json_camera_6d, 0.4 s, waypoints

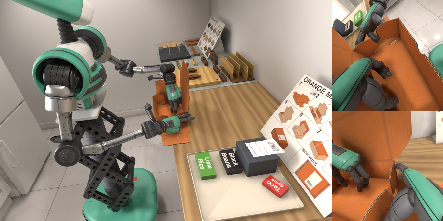R 34 57 1113, 5 8 100, 97 -25 -3, 96, tips 10 -33 112, 23 138 103, 4 155 100, -10 37 59, -21 37 54. L 33 -14 1217, 8 74 66, -24 -63 74, 48, tips 15 -13 125, 24 -74 125, 6 -78 125, -10 -40 66, -21 -39 59. Base. Camera 1549, -12 -83 -54
{"right": {"position": [0.034, 0.057, 1.113], "rotation": [-0.251, -0.964, 0.090, 0.967, -0.254, -0.032], "gripper": 0.096, "thumb": [0.010, -0.033, 0.112], "index": [0.023, 0.138, 0.103], "middle": [0.004, 0.155, 0.100], "ring": [-0.010, 0.037, 0.059], "little": [-0.021, 0.037, 0.054]}, "left": {"position": [0.033, -0.014, 1.217], "rotation": [-0.968, 0.218, -0.127, -0.239, -0.633, 0.737], "gripper": 0.048, "thumb": [0.015, -0.013, 0.125], "index": [0.024, -0.074, 0.125], "middle": [0.006, -0.078, 0.125], "ring": [-0.010, -0.040, 0.066], "little": [-0.021, -0.039, 0.059]}, "base": [0.000, 0.000, 0.000]}

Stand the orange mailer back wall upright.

{"right": {"position": [0.034, 0.053, 1.115], "rotation": [-0.196, -0.981, -0.001, 0.980, -0.196, 0.033], "gripper": 0.096, "thumb": [0.017, -0.027, 0.116], "index": [0.032, 0.149, 0.089], "middle": [0.004, 0.156, 0.099], "ring": [-0.009, 0.038, 0.059], "little": [-0.021, 0.037, 0.054]}, "left": {"position": [0.032, -0.007, 1.226], "rotation": [-0.969, 0.213, -0.127, -0.237, -0.651, 0.721], "gripper": 0.054, "thumb": [0.015, -0.012, 0.125], "index": [0.024, -0.083, 0.126], "middle": [0.007, -0.082, 0.126], "ring": [-0.010, -0.039, 0.066], "little": [-0.021, -0.039, 0.059]}, "base": [0.000, -0.001, 0.001]}
